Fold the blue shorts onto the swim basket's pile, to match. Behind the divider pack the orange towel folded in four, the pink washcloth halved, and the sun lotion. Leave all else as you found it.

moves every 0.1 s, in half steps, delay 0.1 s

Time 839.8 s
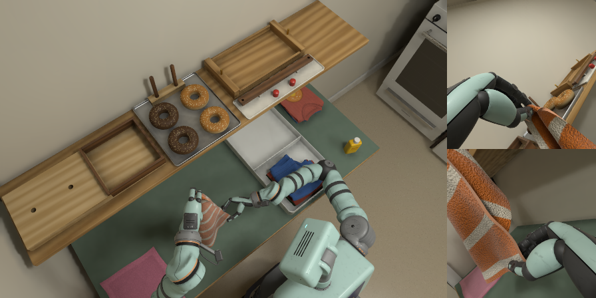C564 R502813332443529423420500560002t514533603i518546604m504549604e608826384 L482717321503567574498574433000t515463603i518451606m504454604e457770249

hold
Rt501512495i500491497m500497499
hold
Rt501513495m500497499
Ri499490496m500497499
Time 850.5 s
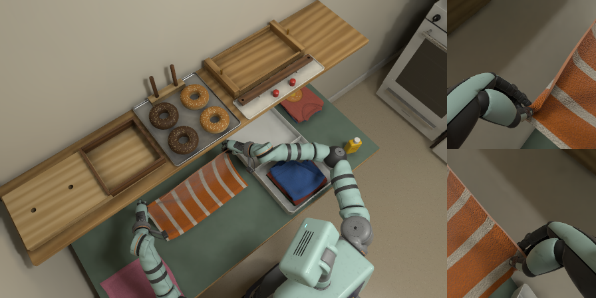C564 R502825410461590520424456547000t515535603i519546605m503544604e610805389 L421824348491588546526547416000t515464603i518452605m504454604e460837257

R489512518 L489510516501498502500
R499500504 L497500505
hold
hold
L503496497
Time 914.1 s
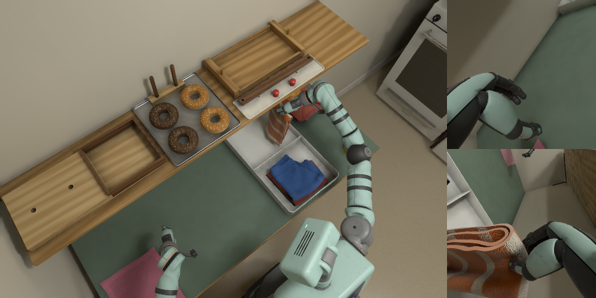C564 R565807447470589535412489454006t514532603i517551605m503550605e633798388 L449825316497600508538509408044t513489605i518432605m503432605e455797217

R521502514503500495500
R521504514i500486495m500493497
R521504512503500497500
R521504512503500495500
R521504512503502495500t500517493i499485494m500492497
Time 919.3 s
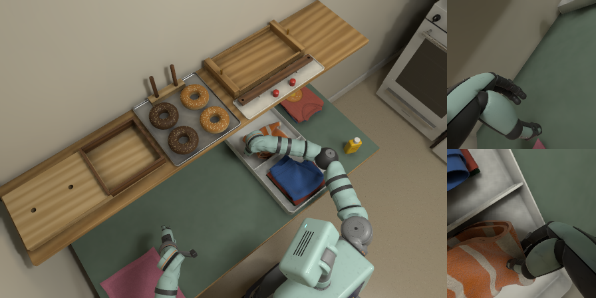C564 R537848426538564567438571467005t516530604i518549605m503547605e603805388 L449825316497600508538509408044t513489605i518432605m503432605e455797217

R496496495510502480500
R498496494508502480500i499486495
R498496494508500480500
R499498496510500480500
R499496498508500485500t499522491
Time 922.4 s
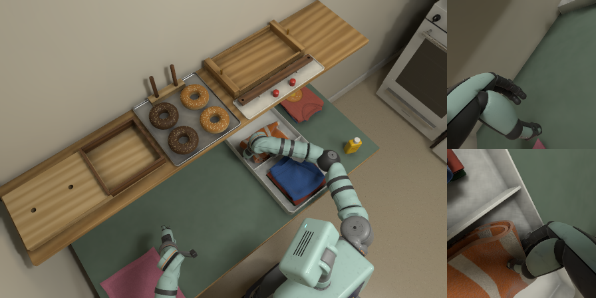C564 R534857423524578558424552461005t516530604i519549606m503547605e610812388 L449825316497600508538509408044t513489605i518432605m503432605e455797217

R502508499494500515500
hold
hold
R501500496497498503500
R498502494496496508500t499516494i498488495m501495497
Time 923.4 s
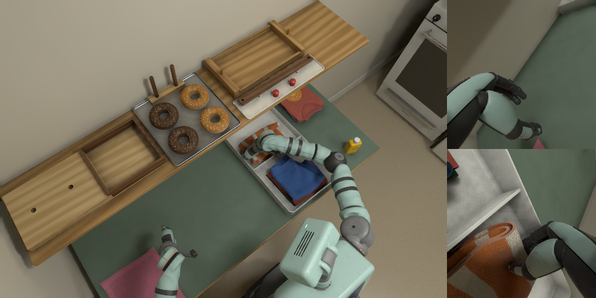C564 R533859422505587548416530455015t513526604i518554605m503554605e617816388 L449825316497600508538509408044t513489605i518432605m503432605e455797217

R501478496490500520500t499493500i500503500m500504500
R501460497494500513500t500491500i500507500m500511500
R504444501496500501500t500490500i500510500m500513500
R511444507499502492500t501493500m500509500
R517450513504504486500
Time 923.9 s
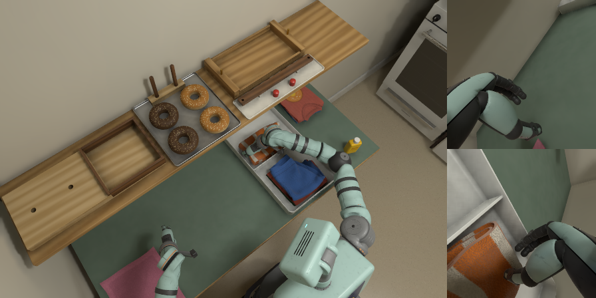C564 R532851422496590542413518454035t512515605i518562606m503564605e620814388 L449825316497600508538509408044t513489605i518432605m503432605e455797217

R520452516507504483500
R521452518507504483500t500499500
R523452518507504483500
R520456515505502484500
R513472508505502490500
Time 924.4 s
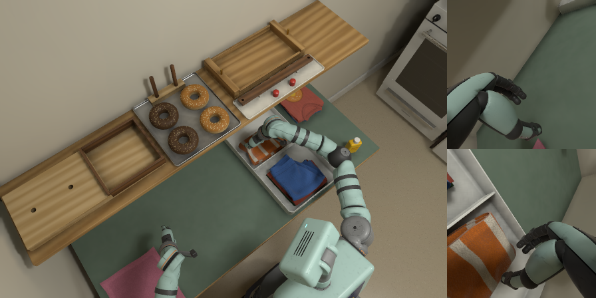C564 R538837427512587548416534459044t513511604i518568605m503568605e616802389 L449825316497600508538509408044t513489605i518432605m503432605e455797217

hold
R502496499500500500500
hold
hold
R525502517503502501500t500502500i500498500m500498500
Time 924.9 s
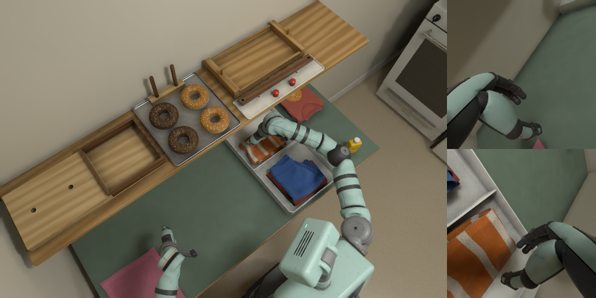C564 R539835428515586549417537459044t513511605i518568605m503568605e616802389 L449825316497600508538509408044t513489605i518432605m503432605e455797217

R548506537503504503500t500505500i500497500m500499500
R557508544t500502500i500498500m500498500
R557508546503502503500t500503500i500498500
R557508544506504504500t500510499i500493499m500496500
R554508543503504503500t500504500i500495500m500496500
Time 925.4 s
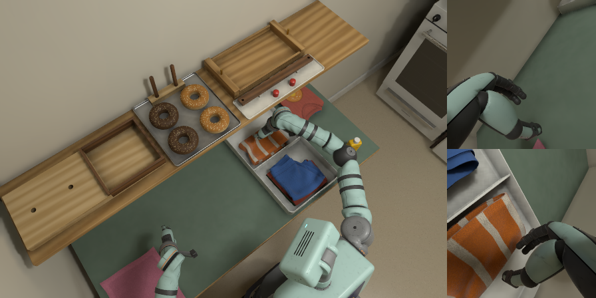C564 R551837439514585550414536463039t513514605i518565605m503566605e625804389 L449825316497600508538509408044t513489605i518432605m503432605e455797217

R554508543503504503500m500495500
R551508540503502503500t500503500i500498500m500498500
R533502525503502501500t500499500i500500501m500499500
Ri500501500m500499500
Ri500501500
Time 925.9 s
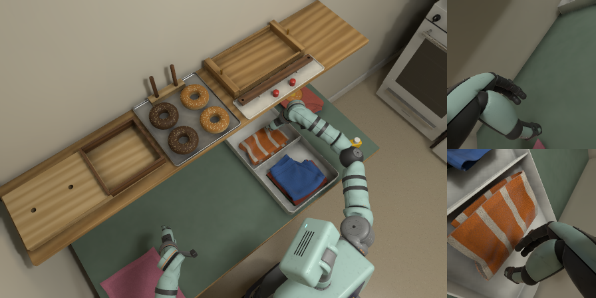C564 R563840449513585552413534465029t513519604i518560606m503561605e629805389 L449825316497600508538509408044t513489605i518432605m503432605e455797217

hold
hold
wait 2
R499496498
hold
hold
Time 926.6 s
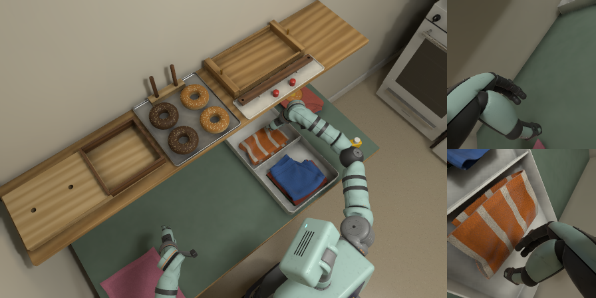C564 R562839449513584552413535466030t513518604i518561605m503560605e629805389 L449825316497600508538509408044t513489605i518432605m503432605e455797217

hold
R488510496500498500500
R472524492500496500500
R468530494500494500500
R468530494498494501500
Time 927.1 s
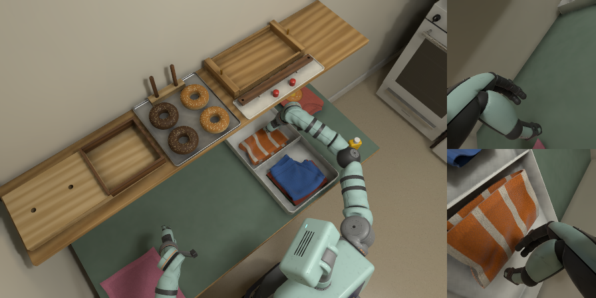C564 R557844448512585552414535463030t513518604i518561605m503560605e625808389 L449825316497600508538509408044t513489605i518432605m503432605e455797217

R468528494499494503500
R470528493501494502500
R481524494
R490520495
R497516497
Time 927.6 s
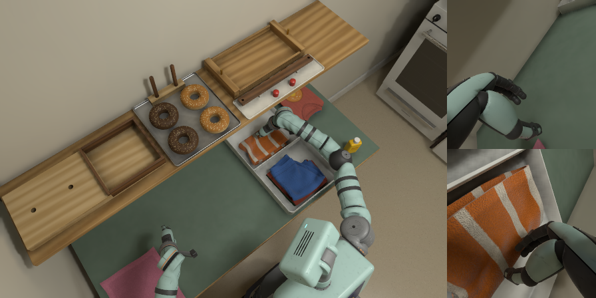C564 R550852447509585552415534460030t513518604i518561605m503560605e619812389 L449825316497600508538509408044t513489605i518432605m503432605e455797217

R497516497500500500500
R497518497
R496516495
R496508493
R495500491
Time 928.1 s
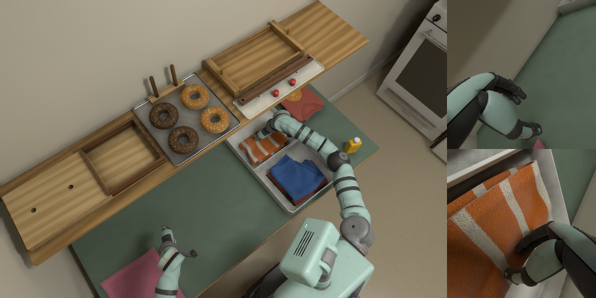C564 R549857447509585552415534460029t513518604i518560605m503560605e618814388 L449825316497600508538509408044t513489605i518432605m503432605e455797217

R494498489
R492498488
R492498488i500502500
R492496490
R494496489
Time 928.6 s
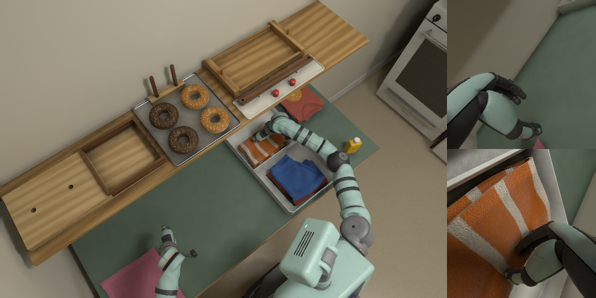C564 R547857444509585552415534460029t513518604i517559605m503560605e618815388 L449825316497600508538509408044t513489605i518432605m503432605e455797217

R494496489i501503501e494494502
R499486492
R504472494i501503501
R504468494
R507466496m500501500
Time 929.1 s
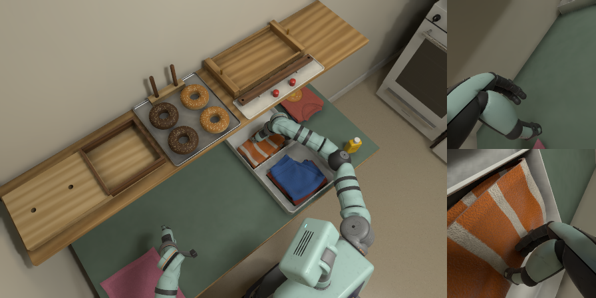C564 R546853442509585552415534460031t513518604i518562606m503560605e619812389 L449825316497600508538509408044t513489605i518432605m503432605e455797217

R515460499501502497500i499499499
R521452499501506496500t500499500i499500499
R523450501500508494500m500501500
R525448500500506494500t500498500i500501500m500501500
R525448500500506494500
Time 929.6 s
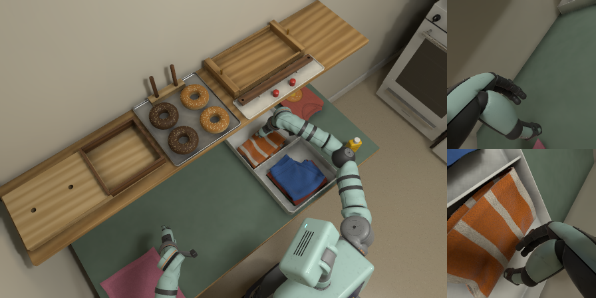C564 R551841443515584552415538464032t513517604i518562605m503562605e622805389 L449825316497600508538509408044t513489605i518432605m503432605e455797217

R523452501502506493500
R513470500
R506488498500502500500
hold
hold
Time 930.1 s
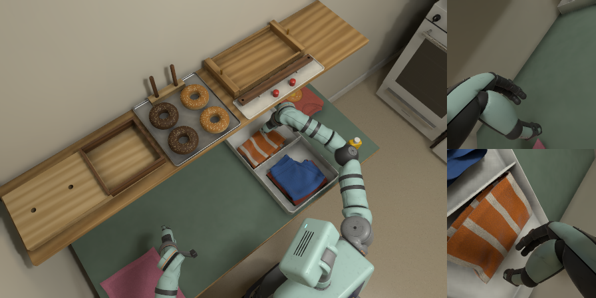C564 R554834443519583552415540467034t513516604i518563605m503562605e623801389 L449825316497600508538509408044t513489605i518432605m503432605e455797217

R498484488490508501500t500499500i500501500m500501500 L484516497498512501500
R494472475482516504500t500498500m500502500 L465538495497526499500
R490468470478518505500 L456546494497530499500
R491468472478518505500t500498500i500502500m500502500 L456544495496530499500
R493468473478518505500 L459544497496530501500
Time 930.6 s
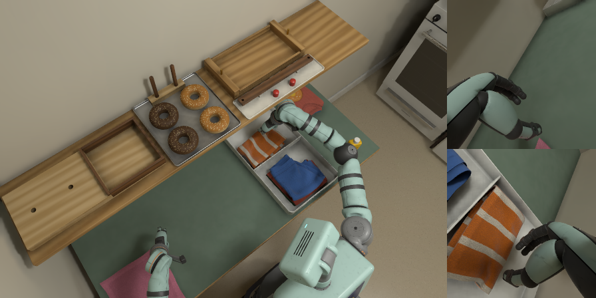C564 R553829438522590538410534471036t512515604i518563605m503564605e621799389 L441833315499600507520507402044t513489605i518432605m503432605e455801217

R495468472479516507500i500502500m500502500 L461544496496530501500
R495468472477516508500t500499500m500501500 L461542496496530501500
R492468471477518506500t500498500i500501500m500501500 L461542496496528501500
R489472466477520506500i500501500m500501500 L468540494496522501500
R485474461476520510500i500502500 L479536494498518501500
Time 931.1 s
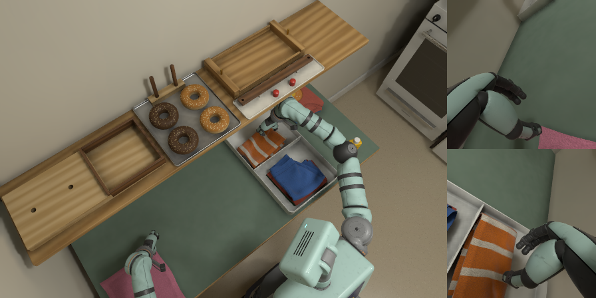C564 R550821428521597511404523483040t512513604i518566605m503566605e619793389 L429847314501600503491503400044t513489605i518432605m503432605e454814223

R485476461476518510500m500501500 L485534494498516501500
R485476461474518511500t500499500m500501500 L487536494496514501500
R485474461474518511500m500501500 L485536494496514501500
R485476461476518510500t500498500i500501500m500502500 L485534494497514503500
R487482466479514507500m500501500 L492526494
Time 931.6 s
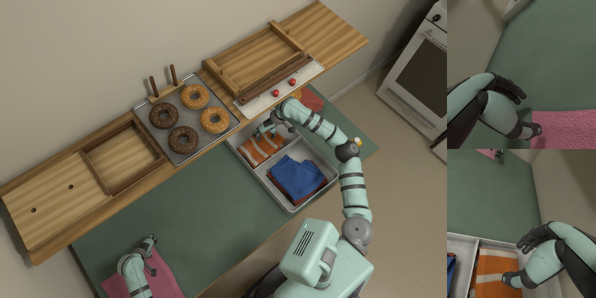C564 R545815418513598487401512494043t512512604i518567605m503567605e620792389 L425857312501600501477501403044t513489605i518432605m503432605e454820227

R492490475485510505500i500501500m500501500 L499518496
R493492479487508506500 L502516499
R494492481487508506500 L502514499
R496494487 L502508499500500500500
R500498494496502501500
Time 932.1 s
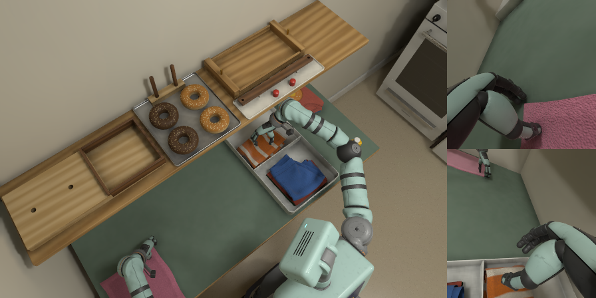C564 R542813411506596473400507502045t512510604i518568605m503568605e622792389 L424863312500600500476500403044t513489605i518432605m503432605e454823228

hold
hold
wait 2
L502502499t500494500i500505500m500505500
L502502499502502499500t500491500i500508500m500508500
Lt500487500i500512500m500512500
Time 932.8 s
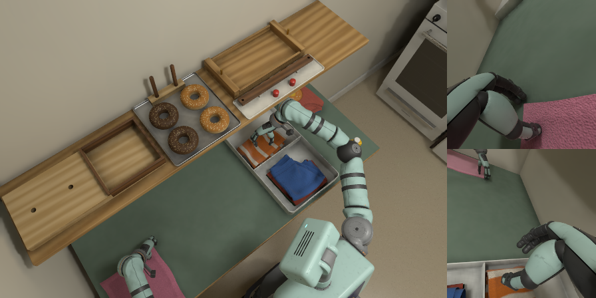C564 R542813411506596472400507503045t512510604i518568605m503568605e622793389 L424863312500600500475500403042t513489605i518434606m503434605e454823229

Lt500497500i500502500m500501500
Lt501489498i500504499m500501499
L503504501t501480496i500508498m500503499
Lt502475494i500512496m500506498
hold
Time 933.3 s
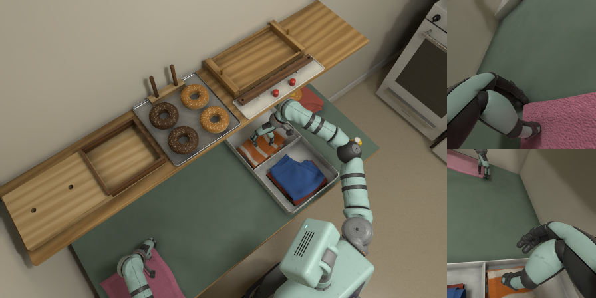C564 R542813410506596472400507503045t512510604i518568605m503568605e622793389 L424863312500600500475500403028t513485604i518446604m503442604e454823229

Lt502480495i500506498m500504499
Li500503500m500504500
Li500503500
Lt501491497i499504499m500504499
Lt501490497i499505499
Li499506499m500503500
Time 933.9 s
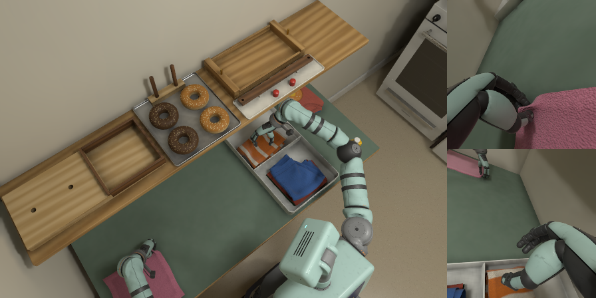C564 R542813410506596472400507503045t512510604i518568605m503568605e622793389 L424863312500600500475500403005t514468602i517453603m503450603e454824228

Lt501489496m500503500
Lt501488496i500507498
Re492510501 Lm500503500
Re484524503 Lt501487496i500507498
Re480532504 Li500508497m500503499
Re480530504 Lt501486495
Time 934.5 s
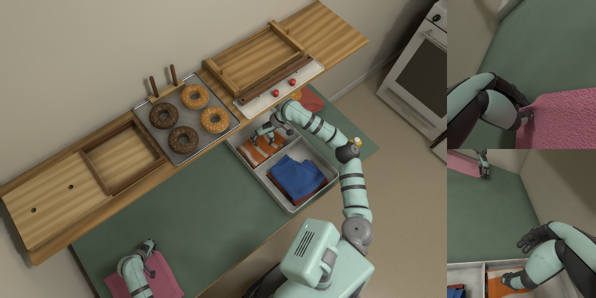C564 R542813410506596472400507503045t512510604i518568605m503568605e621797389 L424863312500600500475500403003t513468603i517454604m503452604e454823229

Li500509497m500503499
hold
Lt501486495
Lt501485495m501503499
Li499509496m501504499
L503500501
R499496498498500501500 L503494501t501484494i499510496
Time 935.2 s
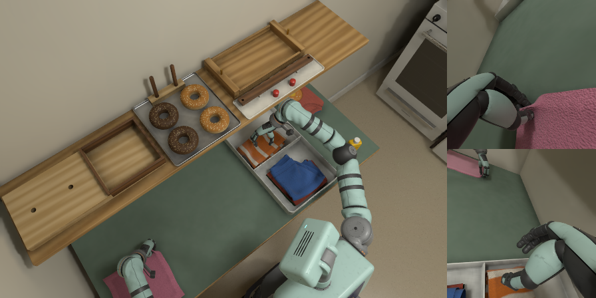C564 R542813410506596472400507503045t512510604i518568605m503568605e620798389 L424863312500600500475500403002t514468603i518454604m504453604e454824229

R499496496 L504486501502500499500
R498496494496502499500 L504482501m500504498
R500496494 L504480501504500501500i499511496
R502496493496502501500 L504478501m500505498
R500496494494502502500 L504476501504498499500
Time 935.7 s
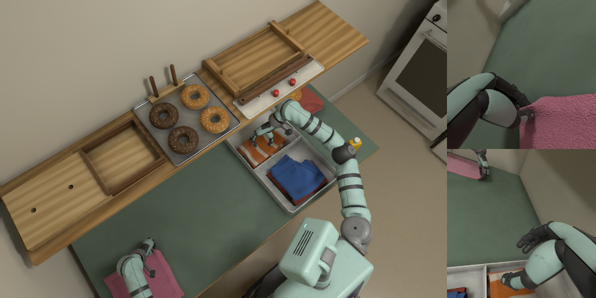C564 R541813409506595469400507504045t512510604i518568605m503568605e620798389 L425859313500600503475503403002t514468604i518454605m504453604e454822228

R496496489491504503500 L508466504506498498500t501484493
R494496483489506504500 L513456506509498497500i499511495
R494496481487506504500 L513450508509496497500
R494494481487506504500 L513450508509496497500
R494494481487508504500 L515450508512498498500
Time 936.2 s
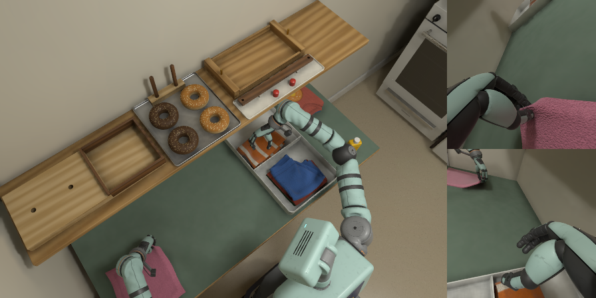C564 R539812405501591458400505508045t512510604i518568605m503568605e620800389 L427848315502599510478511403001t514468604i518454605m504454604e454819226

R492496482487508504500 L516450510512498498500
R491496480485506507500 L523450511509496497500
R491496480485506507500 L530450513511496496500
R493496479487508506500 L533452517512496498500
R492498477485508507500 L533452517512496498500
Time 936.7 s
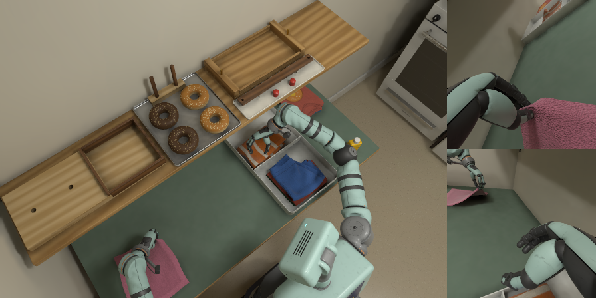C564 R536811399493585447401502515045t512510604i518568605m503568605e622802389 L433835319504598521481521404001t513467603i518454605m504454604e454815224

R491498478485506507500 L532450515512498498500
R491498478485506507500 L532452515512498498500
R491496478485506507500 L531452517511496496500
R491498478485506507500 L533450517511496496500
R491498478485506507500 L532450515512496498500
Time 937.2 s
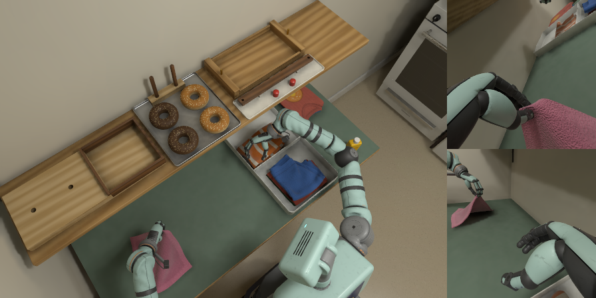C564 R532811393485576436402498521045t512510604i518568605m503568605e624806389 L442822325505595531485532406001t513467603i518454605m504454604e453812223

R492498477485508507500 L532450515512496498500
R492496477485508507500 L533452517512496498500
R491496480487506506500 L534452514512498498500
R491498480487506506500 L536450507509498497500
R492498477487506506500 L540450499508498497500
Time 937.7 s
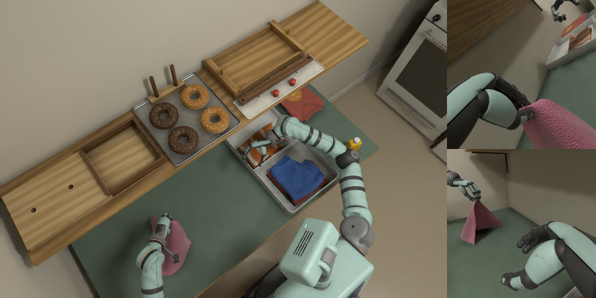C564 R529811387477566428404496528045t512510604i518568605m503568605e627810389 L450809329505591541488541410001t513467603i518454605m504454604e453808224

R492498477489506506500 L543448496510498499500
R493498479489506506500 L543450496510498499500
R493498479489506506500 L541450497508498499500
R493498479489506506500 L541450497508498499500
R493498479489506506500 L541450497508498497500
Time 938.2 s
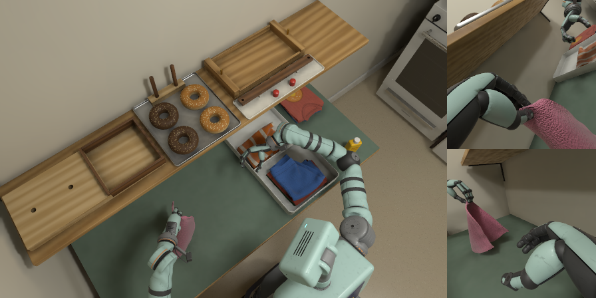C564 R527811382470557424406495533045t512510604i518568605m503568605e628813388 L460797329504588548490548413001t513467603i518454605m504454604e453803223

R493498479490506508500 L541450497508498499500
R493498479489506506500 L543448496510498499500
R493498479489506506500 L543448496510498499500
R491498480489506506500 L541450497508498499500
R493498479489506506500 L539450496508498499500
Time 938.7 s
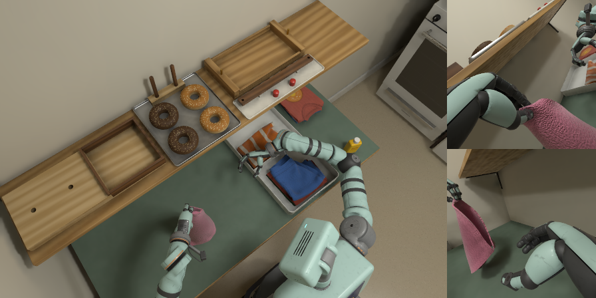C564 R524811376462546420408493540045t512510604i518568605m503568605e630818387 L473782329504583555493555417001t513467603i518454605m504454605e453795224

R494498481492504507500 L529452492508498497500
R495498485493504504500 L518456492506500498500
R495498485495504504500 L514458491504500501500
R495498485495502504500 L516458491504498501500
R496498487493502504500e494520496 L516458492506498498500
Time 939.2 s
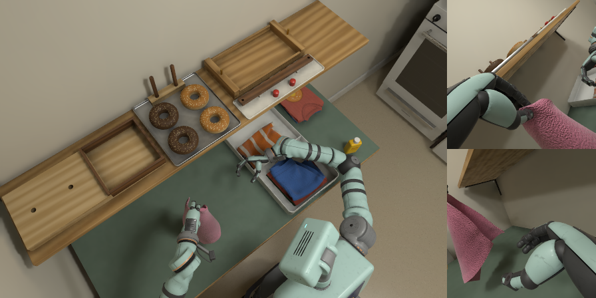C564 R522811371457539419410492543045t512510604i518568605m503568605e630820386 L478770328503580559495559420001t513467603i518454605m504454605e453789226

R497498484493502504500 L516458492506498498500
R497498484495504504500 L516458491506498500500
R495498485495504504500 L516456491
R495498485496502506500 L514456491504498501500
R496498487495502504500 L512462492506498500500
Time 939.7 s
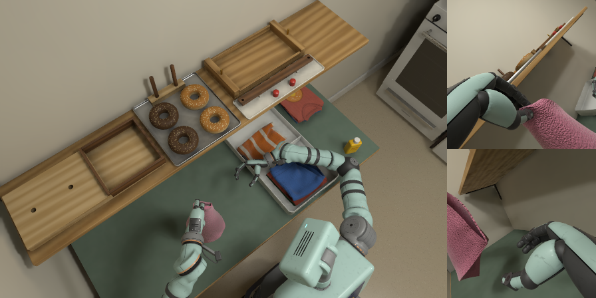C564 R520811368454533418412491546045t512510604i518568605m503568605e630824385 L482759326502578563496563423001t513467603i518453605m504453605e454785228

R499498492497502503500 L509478495
L505490496
hold
hold
hold
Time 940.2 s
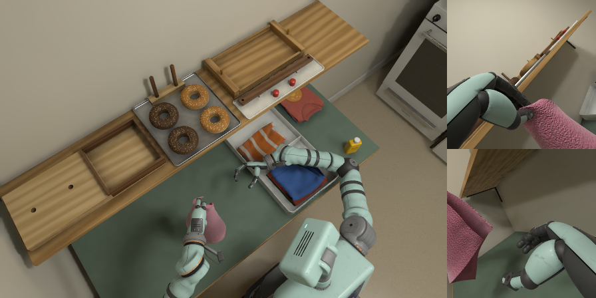C564 R520811367452531418412491547045t512510604i518568605m503568605e630824385 L483756325502576564497564424001t513467603i518453605m504453605e454784229

hold
hold
hold
hold
hold
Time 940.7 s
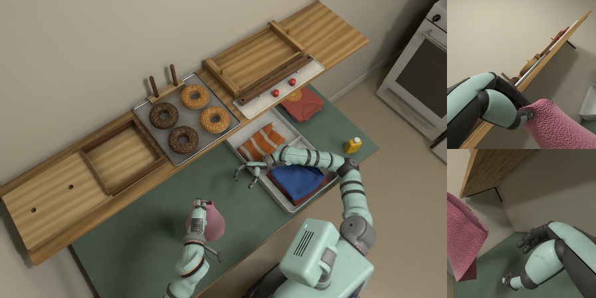C564 R520811367452531418412491547045t512510604i518568605m503568605e630824385 L483756325502576564497564424001t513467603i518453605m504453605e454784228

hold
hold
hold
hold
hold
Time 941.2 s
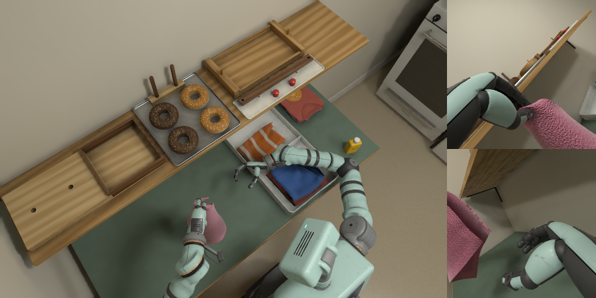C564 R520811367452531418412491547045t512510604i518568605m503568605e630824385 L483757325502576564497564424001t513467603i518453605m504453605e454784228

hold
hold
hold
hold
hold
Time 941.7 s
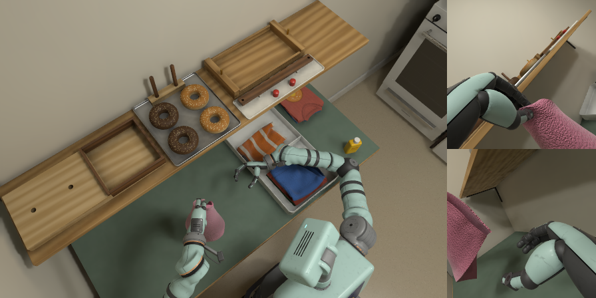C564 R520811367452531418412491547045t512510604i518568605m503568605e630824385 L483756325502576564497564424001t513467603i518453605m504453605e454784228

hold
hold
hold
hold
hold
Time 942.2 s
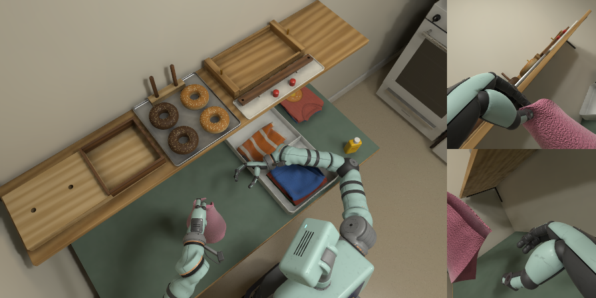C564 R520811367452531418412491547045t512510604i518568605m503568605e630824385 L483756325502576564497564424001t513467603i518453605m504453605e454784228

hold
hold
hold
hold
hold
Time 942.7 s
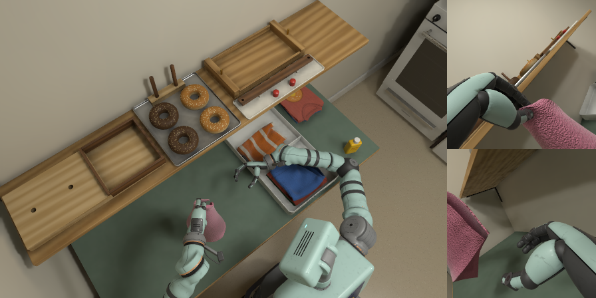C564 R520811367452531418412491547045t512510604i518568605m503568605e630824385 L483757325502576564497564424001t513467603i518453605m504453605e454784228

hold
hold
hold
hold
hold
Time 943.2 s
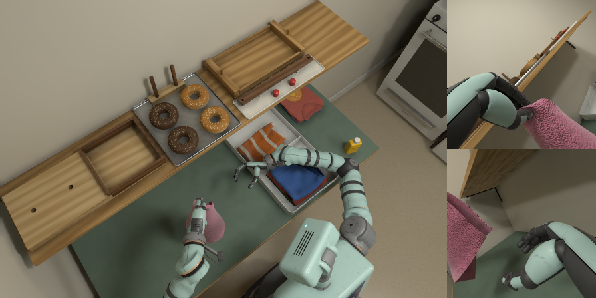C564 R520811367452531418412491547045t512510604i518568605m503568605e630824385 L483756325502576564497564424001t513467603i518453605m504453605e454784228

hold
hold
hold
hold
hold
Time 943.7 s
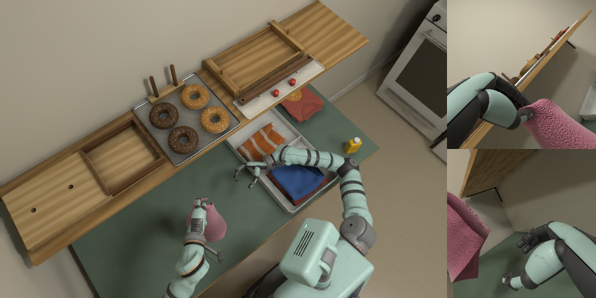C564 R520811367452531418412491547045t512510604i518568605m503568605e630824385 L483757325502576564497564424001t513467603i518453605m504453605e454784228

hold
hold
hold
hold
hold
